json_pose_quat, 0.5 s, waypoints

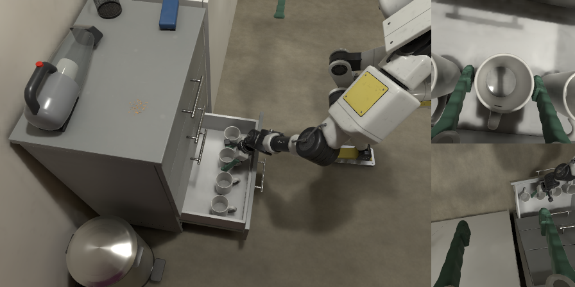R 521 19 825, -2 0 -100, 0 100 0, 124. L 646 300 161, 49 -1 -87, -2 -100 0, 102. Camera 567 977 1521, 9 -48 -87, -98 -17 -1
{"right": {"position": [0.521, 0.019, 0.825], "rotation": [0.012, -0.002, -1.000, -0.001], "gripper": 0.124}, "left": {"position": [0.646, 0.300, 0.161], "rotation": [0.001, 0.967, -0.009, 0.256], "gripper": 0.102}}

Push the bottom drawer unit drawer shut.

{"left": {"position": [0.597, 0.309, 0.276], "rotation": [0.000, 0.969, 0.001, 0.248]}}
